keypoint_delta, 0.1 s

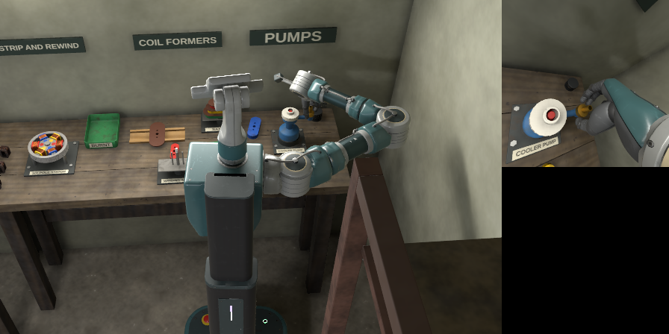R 217 1408 1599, 1 100 -1, 52 1 85, 32, tips 15 23 124, 24 70 125, 6 71 125, -10 41 60, -22 40 54. Base. Camera 1545, 1 73 69, 100 -1 0

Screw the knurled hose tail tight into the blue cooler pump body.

R501500500523500497475500503t500500500i500500501m500500500r500499502l501499504 B500500500
